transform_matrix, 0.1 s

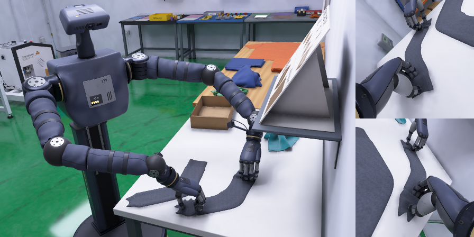R 615 58 816, 1 2 -100, 47 88 2, 29, tips 15 21 124, 21 65 126, 4 66 126, -13 65 122, -27 72 109. L 625 332 817, 2 -1 -100, -47 88 -2, 29, tips 15 -23 125, 21 -67 125, 4 -67 125, -12 -67 122, -28 -71 109. Base. Camera 1333 -475 1575, -74 52 -42, 60 79 -8
right matrix: -0.883 0.468 0.013 0.615 0.469 0.883 0.020 0.058 -0.002 0.024 -1.000 0.816; gripper: 0.029; thumb: 0.015 0.021 0.124; index: 0.021 0.065 0.126; middle: 0.004 0.066 0.126; ring: -0.013 0.065 0.122; little: -0.027 0.072 0.109
left matrix: -0.885 -0.466 0.016 0.625 -0.466 0.884 -0.013 0.332 -0.008 -0.019 -1.000 0.817; gripper: 0.029; thumb: 0.015 -0.023 0.125; index: 0.021 -0.067 0.125; middle: 0.004 -0.067 0.125; ring: -0.012 -0.067 0.122; little: -0.028 -0.071 0.109
base: 0.000 0.000 0.000

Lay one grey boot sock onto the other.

right matrix: -0.884 0.468 0.012 0.615 0.468 0.883 0.021 0.059 0.000 0.024 -1.000 0.813; gripper: 0.019; thumb: 0.015 0.026 0.124; index: 0.021 0.058 0.125; middle: 0.004 0.060 0.125; ring: -0.013 0.059 0.122; little: -0.027 0.067 0.109
left matrix: -0.885 -0.465 0.015 0.626 -0.465 0.885 -0.014 0.330 -0.007 -0.020 -1.000 0.814; gripper: 0.019; thumb: 0.015 -0.029 0.125; index: 0.021 -0.062 0.125; middle: 0.004 -0.062 0.125; ring: -0.012 -0.062 0.122; little: -0.027 -0.066 0.109
